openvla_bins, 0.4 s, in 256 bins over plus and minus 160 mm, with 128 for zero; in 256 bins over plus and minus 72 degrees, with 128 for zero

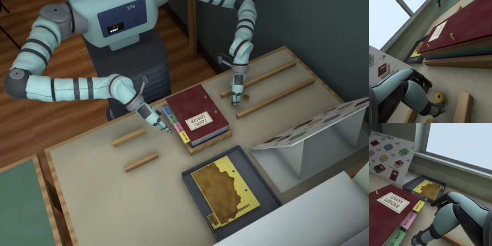R -71 -3 1099, 48 28 83, 46 73 -51, 51, tips 13 -4 105, 12 82 106, 5 37 62. L 201 -95 1255, 4 56 82, 4 -83 56, 29, tips 13 -11 105, 13 -68 105, 5 -37 62. Base. Camera 1809, -5 -56 -83

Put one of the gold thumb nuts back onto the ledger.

128 128 128 128 128 128 160 128 128 128 128 128 128 128 128 128 129 136 140 129 129 128 65 128 125 128 128 133 128 128 128 128 128 128 128
